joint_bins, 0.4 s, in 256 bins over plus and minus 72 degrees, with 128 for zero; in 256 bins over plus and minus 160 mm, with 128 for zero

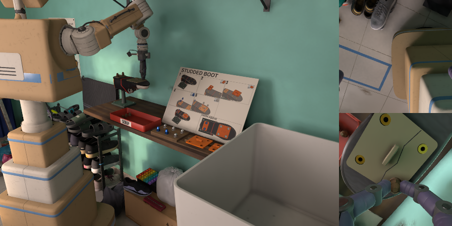R joints 121 32 -130 80 -71 28 126, 462 -349 942, 0 0 -100, 99 15 0, 8, tips 0 -13 145, 0 12 146. L joints 3 16 -35 120 34 -115 94, 272 218 727, 0 0 -100, 0 -100 0, 126, tips 0 75 146, 0 -74 147. Torso joints 459. Base. Camera -911 -860 1269, 91 24 -35, 25 -97 0

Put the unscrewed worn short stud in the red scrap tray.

130 127 123 129 132 130 42 0 128 128 128 128 128 128 128 128 128 128 128 128 128 255 128 128 128 128 128 128 129 128 128 128
